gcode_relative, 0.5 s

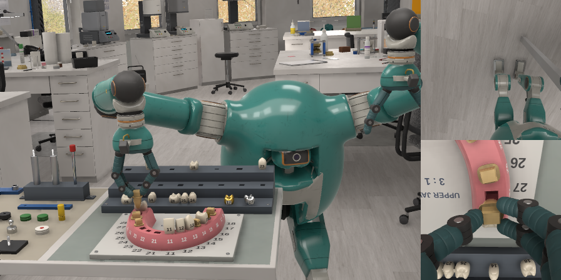R 545 -413 104, -1 1 -100, -11 -99 -1, 11, tips 0 -15 145, 12 13 147, -12 13 147. L 499 199 208, 0 0 -100, 0 -100 0, 126, tips 0 75 145, 12 -74 147, -12 -74 147. Base. Camera 1867 -270 510, -97 2 -22, 3 100 -4

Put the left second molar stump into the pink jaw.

T1 G91 G1 X0.4 Y-1.2 Z-3.9 A-0.1 B0.2 C-0.1 S0.0
